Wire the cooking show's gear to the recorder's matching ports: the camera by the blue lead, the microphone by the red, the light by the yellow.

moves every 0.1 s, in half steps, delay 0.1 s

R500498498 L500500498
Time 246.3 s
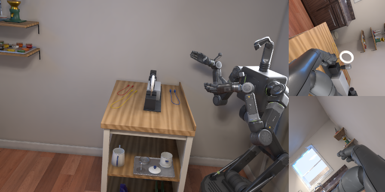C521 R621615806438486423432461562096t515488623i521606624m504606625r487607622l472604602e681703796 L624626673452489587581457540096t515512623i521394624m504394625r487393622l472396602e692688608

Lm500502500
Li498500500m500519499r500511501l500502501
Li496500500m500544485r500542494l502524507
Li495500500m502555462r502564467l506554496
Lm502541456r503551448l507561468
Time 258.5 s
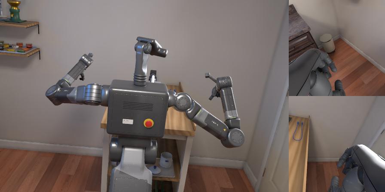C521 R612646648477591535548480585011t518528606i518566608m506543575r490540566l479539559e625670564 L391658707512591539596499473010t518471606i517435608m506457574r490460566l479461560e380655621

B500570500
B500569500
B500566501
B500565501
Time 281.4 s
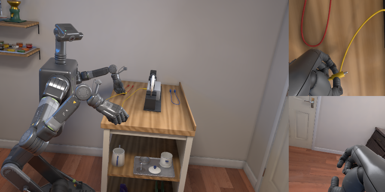C521 R487646534530591529593479468011t518528606i518566608m506543575r490540566l479539559e400665507 L482696755553549430503417445000t516463606i519443608m506454562r490457556l478458551e385674761

L568498395463530495500
L563498402465526499500
L558498411470524500500
L548498426476518501500
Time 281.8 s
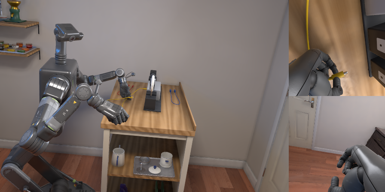C521 R487646534530591529593479468011t518528606i518566608m506543575r490540566l479539559e400665507 L495695733537527411493405468000t516463606i519443608m506454562r490457556l478458551e402680756

L536498442480514501500t504480487i504521485l500500499
L525498462486510502500t504484490i504517488m500500498r499499498l500499498
L515500480492506501500t503488493i502513491
L507500493t503490494i502512492m500500499r500499499
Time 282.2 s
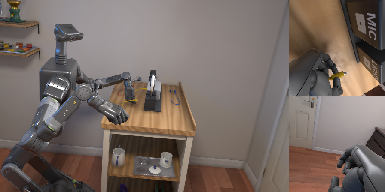C521 R488646534530591529593479468011t518528606i518566608m506543575r490540566l479539559e400665507 L501694722528515405491402481000t516464606i519443608m506454561r490457555l478458550e410682752

Li502512493m500500501r500500501l501500501
hold
hold
hold
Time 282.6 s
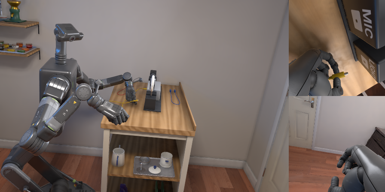C521 R487646534530591529593479468011t518528606i518566608m506543575r490540566l479539559e400665507 L502694722528515405491402482000t516464606i520444608m506454562r490456555l478457550e410683752

hold
hold
hold
L510500501501500506500
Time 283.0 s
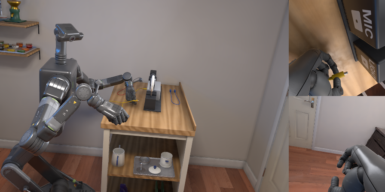C521 R487646534530591529593479468011t518528606i518566608m506543575r490540566l479539559e400665507 L502694722528515405491402482000t517464606i520444608m506454562r490456555l478457550e410683752

L522498501499498510500
L530496500500498514500
L532498499500498516500
L530498500502498516500
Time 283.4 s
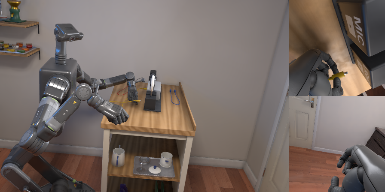C521 R488646534530591529593479468011t518528606i518566608m506543575r490540566l479539559e400665507 L507694722527517405500402482000t517464606i520444608m506454562r490456555l478457550e418680750

L528498500502498512500
L522496499501498508500
L516498500
L512500500
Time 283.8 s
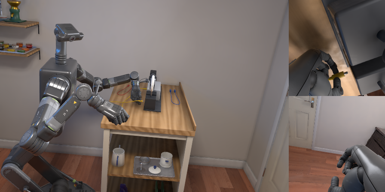C521 R488646534530591529593479468011t518528606i518566608m506543575r490540566l479539559e400665507 L512694721527520406507402481000t517464606i520444608m506454562r490456555l478457550e424677749

L512500500
L512500500
L510498501
hold
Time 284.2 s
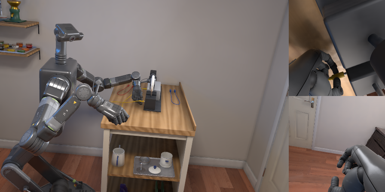C521 R487646534530591529593479468011t518528606i518566608m506543575r490540566l479539559e400665507 L514694721527520406507402481000t516465605i520444608m506454562r490456555l478457550e427677748

Lt504486492i502514491m500500501l500501500
L504500501t504483491i502516490
Lt504481489i503518488
Lt505479486i505519486
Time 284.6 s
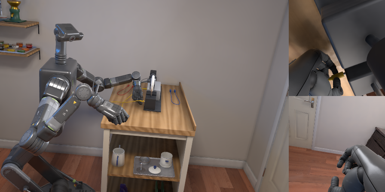C521 R487646534530591529593479468011t518528606i518566608m506543575r490540566l479539559e400665507 L514693721527520406506402481000t516464605i519444608m506454563r490456556l478458550e427677748

Lt506476485i505521484
L504500499t506475483i506522483
L510500499501498504500
L514498500499498508500
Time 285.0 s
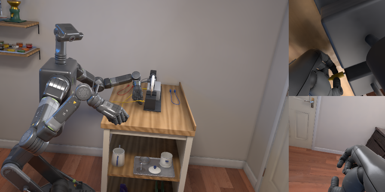C521 R487646534530591529593479468011t518528606i518566608m506543575r490540566l479539559e400665507 L514693721527520406507402481000t516464605i519444608m506454563r490456556l478458550e427676748

R502500502 L518498499499498510500
L522498499501498510500
L522498499501498510500
L522498499499498510500
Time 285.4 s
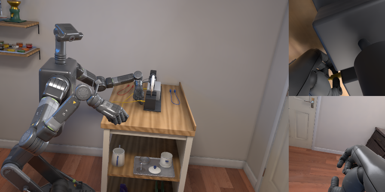C521 R487646534530591530592479468011t518528606i518566608m506543575r490540566l479539559e400665507 L516693721527523406515403481000t514463605i519443608m506454563r490456556l478458550e432674746

Lt507477484
hold
hold
L510498501t505484491i503516490
L504500501t502496498i501505498
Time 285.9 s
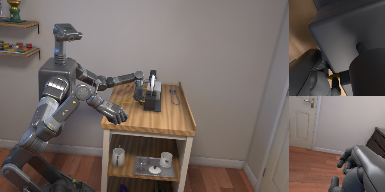C521 R487646534530591530593479468011t518528606i518566608m506543575r490540566l479539559e400665506 L516693721527523407518403481000t513463605i518443608m506454563r490456556l478458550e433673746

L502500500t500501500i500499500
L502498502500500498500t500502500
L494494515499500496500t501502500i500498500
L483490535501500492500t501503500i500498500
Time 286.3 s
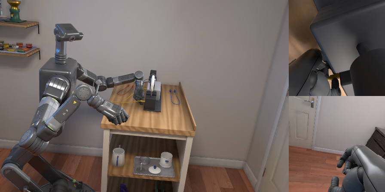C521 R488646534530591529592479468011t518528606i518566608m506543575r490540566l479539559e400665507 L517693722527523407517403481002t512465605i518441608m506454563r490456556l478458550e431674747

L470480557502498486500t501506500i499493499m500501503r500501502l500501501
L460472570507492479500t503505501m500501506r500503504l501502505
L449454582515480478500i499496500r500501505l501501504
L442440587523470480500t503501501m500500506r500503505l501502504
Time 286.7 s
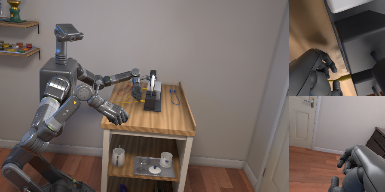C521 R488646534530591529593479468011t518528606i518566608m506543575r490540566l479539559e400665507 L510689734534523409507403478010t515471606i518435607m506456567r490459558l478460553e419674755

L442430587529464490500m500501505r500501506l501501504
L444430585528462500500m500501505l501501504
L447434578527464504500t501500500m500500502l500499503
L454442571523468505500m500500502r500500502l500500501
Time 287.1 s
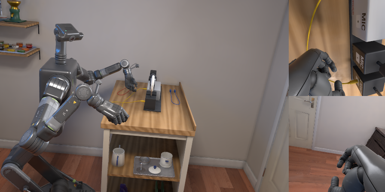C521 R487646534530591530593479468011t518528606i518566608m506543575r490540566l479539559e400665507 L499675753557537427509409461011t517471606i517435608m506457573r490460565l479461558e402666765

L462452560519472505500m500500501r500500501l500500501
L472464546515480506500
L486478526508488503500
L495492509
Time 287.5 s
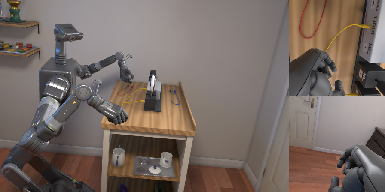C521 R487646534530591529593479468011t518528606i518566608m506543575r490540566l479539559e400665507 L492667765567548444520415451011t517471606i517435608m506457574r490460566l478461559e396659769

hold
hold
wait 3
L504500497
hold
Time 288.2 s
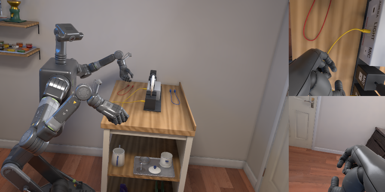C521 R487646534530591529593479468011t518528606i518566608m506543575r490540566l479539559e400665507 L491666765568548444520415451011t517471606i517435608m506457574r490460566l478461560e396659769

hold
hold
B500501499
B499509490
B498523476
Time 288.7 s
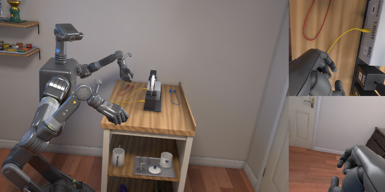C521 R487646534530591529592479468011t518528606i518566608m506543575r490540566l479539559e398665508 L492666764568548444520415451011t517471606i517435608m506457574r490460566l478461560e397659770

B498537461
B498545454
B497546454
B497538462
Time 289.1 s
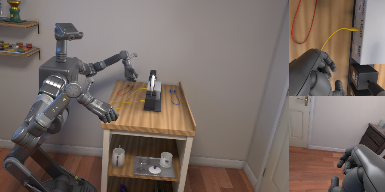C521 R471646540534591525588479457011t518528606i518566608m506543575r490540566l479539559e379664525 L504667768561548437514415450011t517471606i517435608m506457574r490460566l478461560e411659785

B499523476
hold
Rl500500501
hold
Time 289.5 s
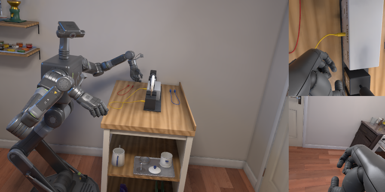C521 R465646544535591523585479452011t518528606i518566608m506543575r490540566l479539559e373665532 L510667770557548433511415449011t517471606i517435608m506457574r490460566l478461560e417659790

hold
hold
hold
hold
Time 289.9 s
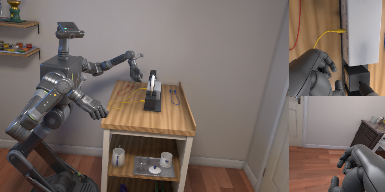C521 R464646543535591524585479452011t518528606i518566608m506543575r490540566l479539560e373665532 L510666769557548433511415449011t517471606i517435608m506457574r490460566l478461560e417659790

hold
hold
L502504514506494501500i500501500
L501514532510486503500
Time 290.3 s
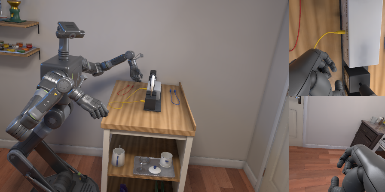C521 R465646543535591524585479452011t518528606i518566608m506543575r490540566l479539560e373665532 L510666769557548434511415448011t517471606i517435608m506457574r490460566l478461560e417659790

L500522553517476504500
L499528565521470505500
L501532579525464508500
L501538589528458512500
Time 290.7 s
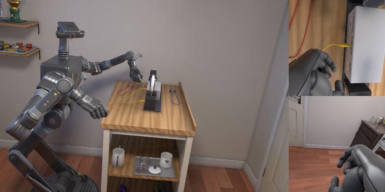C521 R465646543535591523585479452011t518528606i518566608m506543575r490540566l479539560e373665532 L510672782566557451524423441010t517471606i517435608m506457574r490460566l478461560e414657792

L502540595530456514500
L502540595529456516500
L502542595527456518500
L502542595527456520500
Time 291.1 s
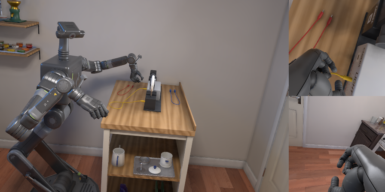C521 R464646543535591524585479452011t518528606i518566608m506543575r490540566l479539560e373665532 L510681803569571486550439438010t517471606i517435608m506457574r490460566l478461560e417655791

L499540593525456523500
L497538589524456523500
L491536580524456525500
L484532569522456527500
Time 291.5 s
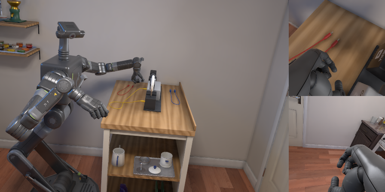C521 R465646543535591523585479452011t518528606i518566608m506543575r490540566l479539560e373665532 L509689824556581518576459449010t517471606i517435608m506457574r490460566l478461560e429657786

L474526554520458527500
L465520539516460528500
L464514528514464524500
L468508519509470521500
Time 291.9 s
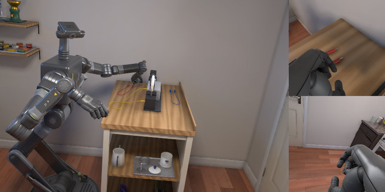C521 R465646543535591523585479452011t518528606i518566608m506543575r490540566l479539560e373665532 L502695835530585542594481471010t517471606i517435608m506457574r490460566l478461560e440657780

L475506512506478515500
L481504507504484512500
L490502503503492508500
hold
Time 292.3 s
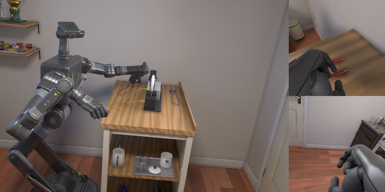C521 R465646543535591523585479452011t518528606i518566608m506543575r490540566l479539560e373665532 L496696838515586549598492484010t517471606i517435608m506457574r490460566l478461560e445655776

hold
L494508503
L489518508500500498500
L484528512
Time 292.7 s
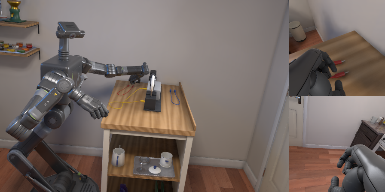C521 R465646543535591524585479452011t518528606i518566608m506543575r490540566l479539560e373665532 L496697838514586550599493484010t517471606i517435608m506457574r490460566l478461560e445656776

L482534513
L485536510500498500500
L493534505
L498528500
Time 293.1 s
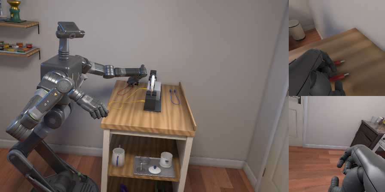C521 R465646543535591523585479452011t518528606i518566608m506543575r490540566l479539560e373665532 L492705841514586550599492485010t517471606i517435608m506457574r490460566l478461560e443659777

L500520498
L500510498
hold
hold
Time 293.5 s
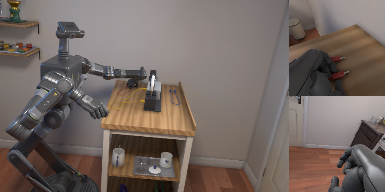C521 R465646543535591524585479452011t518528606i518566608m506543575r490540566l479539560e373665532 L492708841514585550599492485010t517471606i518436607m506457574r490460566l478461560e443660776

hold
Lt500495500i500504501
hold
L504504499i500504501
Lt500497500i500505500
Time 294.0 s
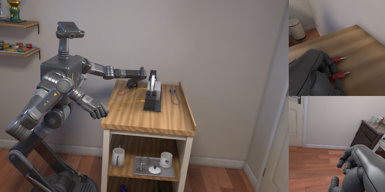C521 R465646543535591524585479452011t518528606i518566608m506543575r490540566l479539560e373665532 L491708841514586550599493485004t517467606i518440608m506457574r490460566l478461560e443660776

hold
Lt500499500i500500501
Lt501492496i502508496m500500499r500500499l501500499
Lt503483489i504517489m500500497r500500497l501500497
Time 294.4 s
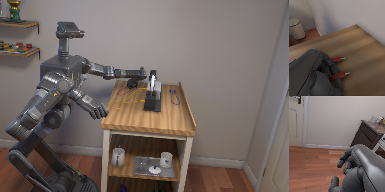C521 R464646543535591524585479452011t518528606i518566608m506543575r490540566l479539560e373665532 L492708841514586550599493485002t517466607i518442608m506457574r490460566l478461560e443660776

Lt503476483i505523483
Li505523483m500500497r500500497l501500497
L502496500t503476484m500500497r500500497l501499497
L502482500m500500497
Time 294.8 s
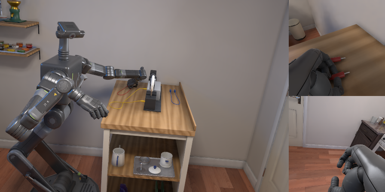C521 R465646543535591524585479452011t518528606i518566608m506543575r490540566l479539560e373665532 L492708841514586550599492485000t518464606i518443608m506457571r490460563l479461556e443660776

L503468495500506498500t503478485i505522484m500500497r500500497l500500498
L503458490497514494500t502482488i504519487m500500497r500499497l500500498
L501462480495526491500t502486491i504515490m500500497l500500498e432494546
L502474471490538485500t501490494i502512493m500500497r500499497l500499498e412494551
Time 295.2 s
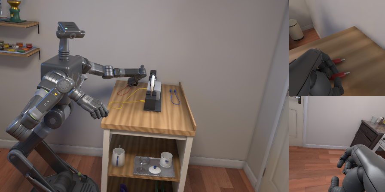C521 R465646543535591523585479452011t518528606i518566608m506543575r490540566l479539560e373665532 L493702840520586547597490479000t518464606i519443608m507456567r490460559l479460553e435659782

L503486463486548484500t502487492i503514491m500500497l500499498e406488550
L504488461483554482500t502484490i504516489r500499498
L506486459484556484500t502482488i504518487m500499498l500499499
L506486459482556486500t503479486i505520485r499499499
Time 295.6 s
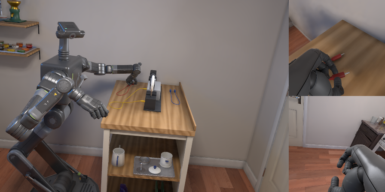C521 R465646543535591524585479452011t518528606i518566608m506543575r490540566l479539560e374665532 L494699832543586529583476449000t518464606i518443608m507456563r490459556l478459551e417655792

L508484454480554487500t503477484i505522483m500499499r499498499l500499500
L511482450478554489500t503476483i505523482
L517480433478554491500
Re500498500 L520478412479554493500e491352507
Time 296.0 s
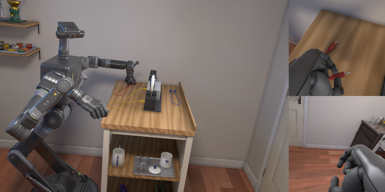C521 R464646543535591523585479452011t518528606i518566608m506543575r490540566l479539560e374665532 L496696821556583497555461426000t518464606i519443608m507455562r490457556l478458551e405636797

L525480391477554497500e502396498
L524484385477554497500e496470499
L528500385478554501500e498562502
L532508398482550501500t503478484i505523483e508622499
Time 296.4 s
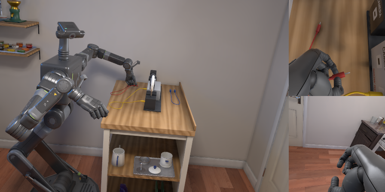C521 R464647543535591524585479452011t518528606i518566608m506543575r490540566l479539560e374665531 L500692797550579465524448418000t518464606i519443608m507455562r490457556l478458551e406628797

L530514413484544502500
L524512432488536502500t502480486i504520485
L521510447492526501500t502483489i504518488m500499499r500499499l500499499
L513506464494518501500t501487493i503514492
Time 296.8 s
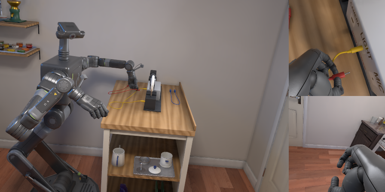C521 R465646543535591523585479452011t518528606i518566608m506543575r490540566l479539560e374665531 L505695780535575444500440420000t518464606i519443608m507455562r490457556l478458551e410648795

L507504481r500500499
L503500493498504500500
hold
hold
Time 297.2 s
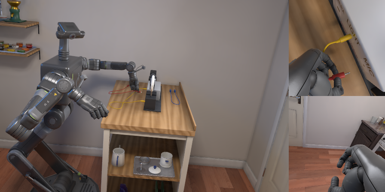C521 R465646543535591524585479452011t518528606i518566608m506543575r490540566l479539560e374665531 L506695776531574440495438421001t517464607i518443609m506454561r490457555l478457550e411650794

Lm500501501r500500501l501501501
L502500500
hold
L506500499500498500500
L512498500500492498500
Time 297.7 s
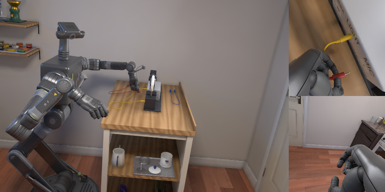C521 R465646543535591524585479452011t518528606i518566608m506543575r490540566l479539560e374665531 L506695776532574440496438421000t517464607i518443609m507455562r490457556l478458551e412651794

L518498499501488494500
L522496499501486492500
L524496497499486492500
L524496497499488494500
